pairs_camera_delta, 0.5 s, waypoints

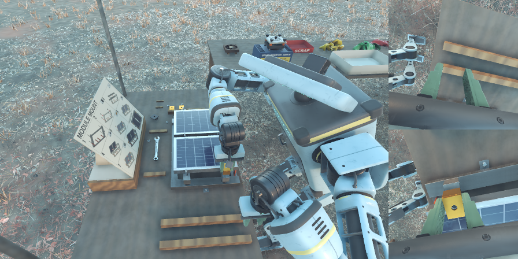R 136 162 868, 1 73 68, -100 6 -5, 29. L 184 288 648, -1 73 69, -100 5 -7, 34. Base. Camera 1643, 0 -73 -69

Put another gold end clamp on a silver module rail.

R: position x=+0 y=+9 z=+9 grip=-29 | L: position x=+0 y=+0 z=+0 rotation rx=-0.1 ry=-0.1 rz=-0.1 | base forward=+0 left=+0 turn_left=+0.0
